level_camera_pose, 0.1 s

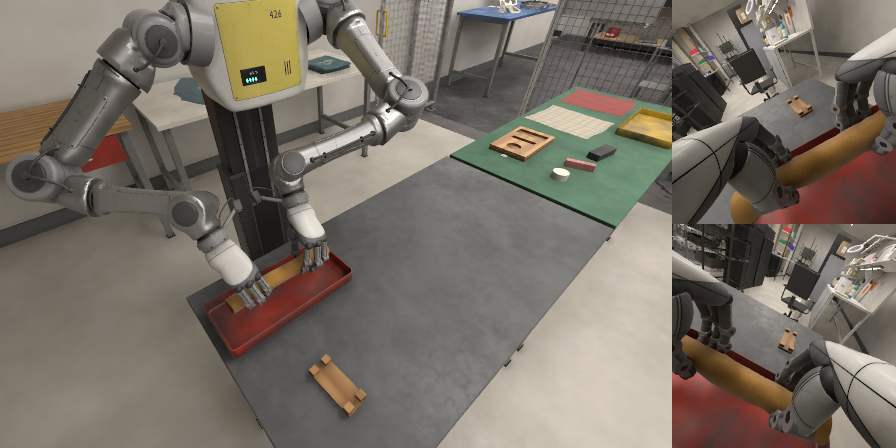R -189 604 467, 14 99 10, 64 -1 -77, 24, tips 14 23 135, 29 65 136, 8 63 137, -12 63 132. L -91 603 549, -12 99 -12, -65 1 76, 26, tips 14 -23 135, 27 -65 137, 6 -66 136, -12 -67 130. Base. Camera 686, -1 65 76, 100 2 0
R453651367514599510564499423024t500500500i500500500m500500500r500500500 L477651387488599488435501576026t500500500i500500500m500500500r500500500 B500500500

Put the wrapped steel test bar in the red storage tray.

R453657367514598510564499423010t505541486i492478491m498486494r500495498 L477657387488599488436501577011t505458485i494523490m500512495r500503499
